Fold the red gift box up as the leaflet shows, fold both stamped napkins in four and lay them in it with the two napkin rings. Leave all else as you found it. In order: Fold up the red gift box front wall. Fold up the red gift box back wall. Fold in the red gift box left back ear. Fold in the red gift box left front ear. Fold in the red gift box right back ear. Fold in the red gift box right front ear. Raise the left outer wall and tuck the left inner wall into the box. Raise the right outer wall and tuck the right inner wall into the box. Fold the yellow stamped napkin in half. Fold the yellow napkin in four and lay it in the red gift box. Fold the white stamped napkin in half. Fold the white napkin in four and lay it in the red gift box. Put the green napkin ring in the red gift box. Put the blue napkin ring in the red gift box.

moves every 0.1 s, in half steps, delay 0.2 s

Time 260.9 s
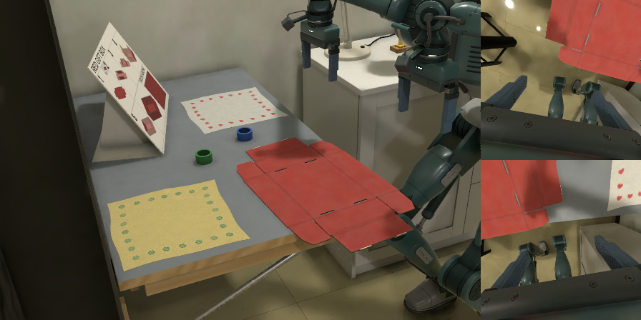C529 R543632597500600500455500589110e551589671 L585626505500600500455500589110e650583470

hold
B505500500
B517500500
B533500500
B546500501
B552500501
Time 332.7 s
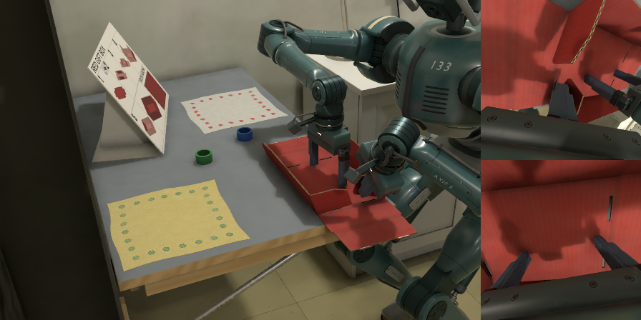C529 R541675542499600499455500589110e516611611 L558670507483587547472450582000e628658455

L502476468
L497468474499500498511
L493460485492500496500
L489456493486500496520e464460493
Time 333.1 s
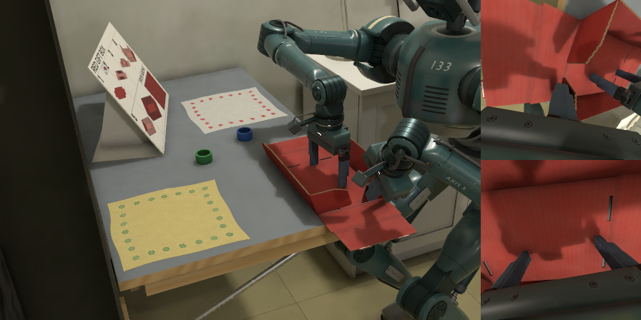C529 R541675542499600499455500589110e516611611 L559665500483587547472450582000e630655453

R501516502 L489458499486500496500e465450492
L489462499486500496513e471448493
R497514500 L486470499488500494500e473454496
R490512498 L482476499489500496509e472456500
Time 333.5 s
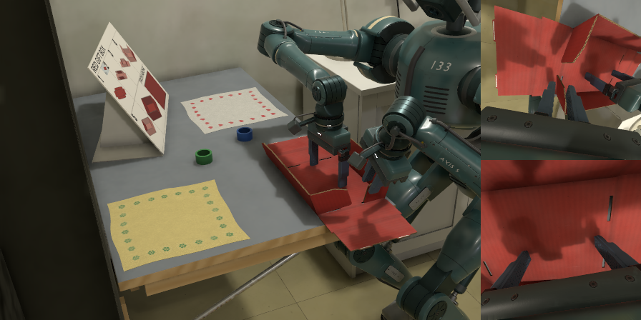C529 R541675542499600500455500589110e516611611 L558657498486590540471457586020e624648452

R484512493 L475484497492500496500e479460499
R478512492 L472490494493500498510e478464502
R475512492 L472494494493500498500e480472504
R475512492 L473496496493500498510e475478507
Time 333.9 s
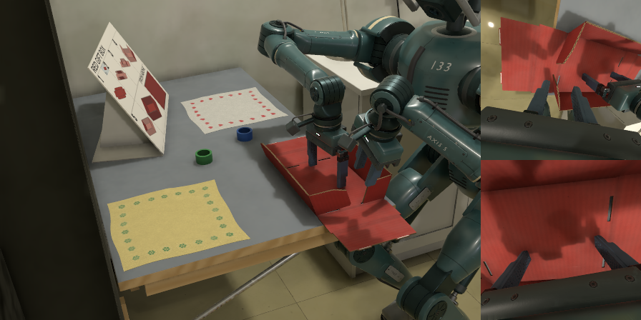C529 R540675541500600500455500589110e516612611 L553651498489594532469466589042e617636452

R475512492 L473498496493500498500e479480506
R475512492 L473498496493500498510e478478508
R472512491 L472496494493500498500e476476509
R472512491 L472498494493500498509e481480508
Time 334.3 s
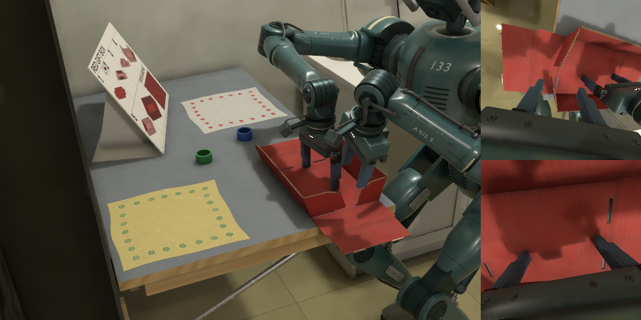C529 R536675539500600500454500589110e516612610 L548650497490596527469471590056e613633453

R475512492 L475498495493500498500e481480508
R478510492e501504494 L476498496493500498503e482478509
R482506494e501506494 L482498497e488482504
R487502497 L487500497497500500500e497482503
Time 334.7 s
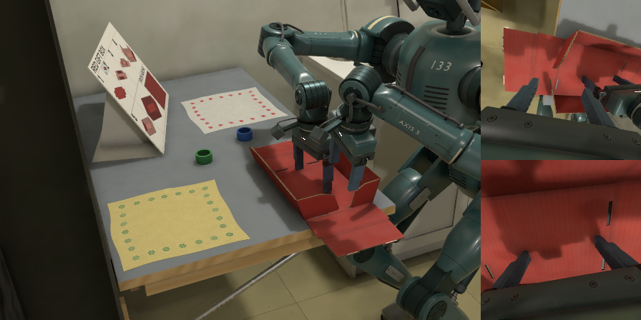C529 R531675537500600500454500589110e516613609 L542649496492597522468477592077e607627455

R496498501 Le498488501
R498496501
hold
L500500500
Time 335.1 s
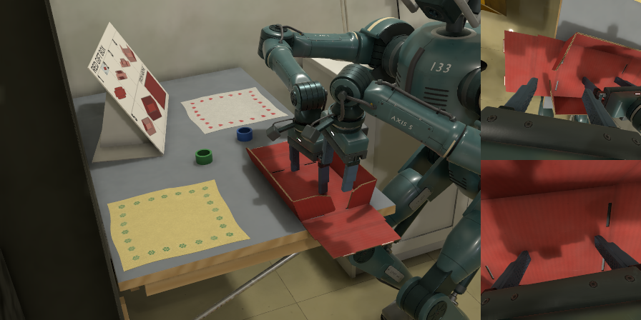C529 R529675536500600500455500589110e516614609 L540649495493598520468479592077e607624456

hold
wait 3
L503500500
hold
hold
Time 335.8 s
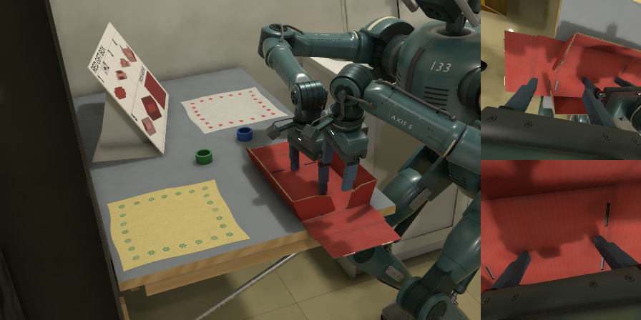C529 R529675536499600501455499589110e516613609 L540649495493598520468479592077e607624456

hold
R500498500
R500494500e502492499 L500502500e500498497
R500488500e502484499 Le502494496
R500480500e499478498 Le503492497
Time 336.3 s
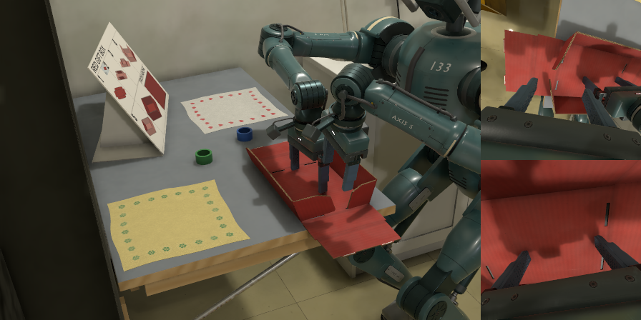C529 R529674536499600501455499589110e516613609 L540649495493598520468479592077e607624456

R500474500e499474498 Le503488497
R500470500e500468500 Le506484498
R500466500e500466500 Le507482497
R500462500e500462500 Le507478497
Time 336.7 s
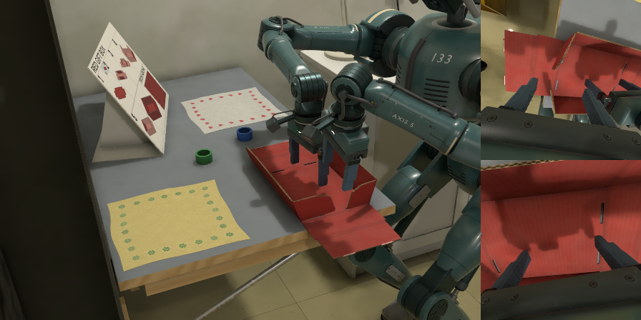C529 R529669536500600501455499589110e516607609 L540649495493598520468479592077e608622455

R500460500e500460500 Le507478497
R500460500e500460500 Le506480498
R500460500e500460500 Le506478498
R500464500e500462500 Le506478498
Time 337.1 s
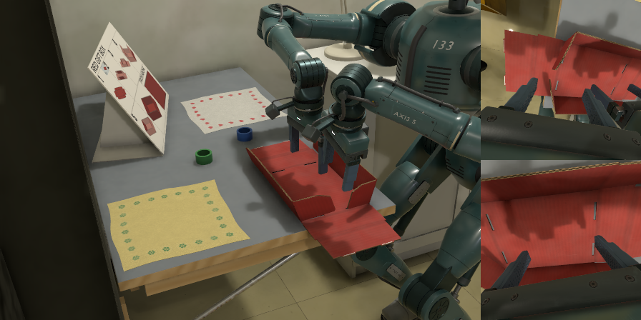C529 R529660536499600501455499589110e516598609 L540649495493598520468479592077e610617455

R500466500e500464500 L500500500e504480499
R500470500e500470500 Le504482499
R500476500e500476500 Le504486499
R500484500e500484500 L500498500e503490500
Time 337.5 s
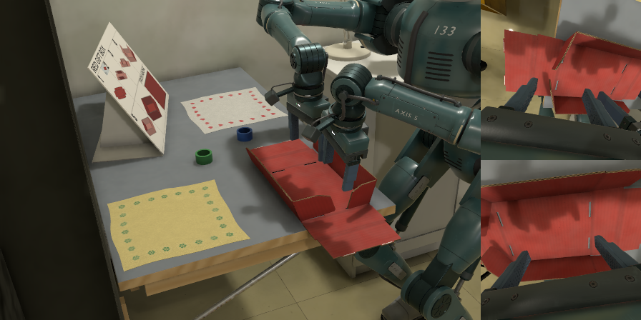C529 R529652536499600501455499589110e516590609 L540649495493598520468479592077e611612454

R500490500e500490500 Le503494500
hold
hold
R493500503499500498496
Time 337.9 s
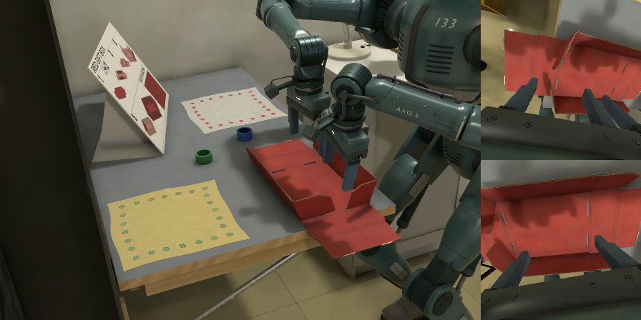C529 R529650536499600501455499589110e516588609 L540649495493598520468479592077e611611454

R482500509496502498500
R468502518489504496496
R459502523485504494496 L498500501
R450502527484504493500 L498500507497500500500
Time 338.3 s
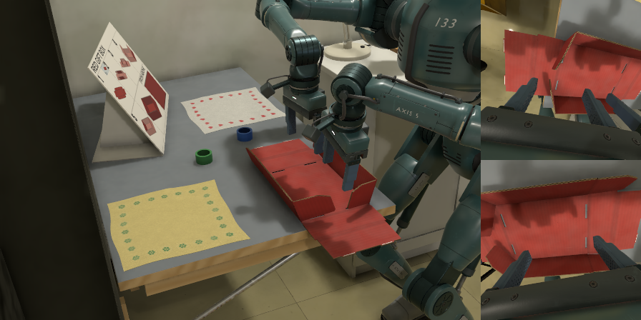C529 R525650538501600497456503590106e515589614 L540649495493598520468479592077e611611454

R447502527484504493496 L495502517496500498506
R446502528484506493500 L492502532492500496500
R446502528484506493496 L491502546487498497511
R446500528484506493500 L490502554486498496500
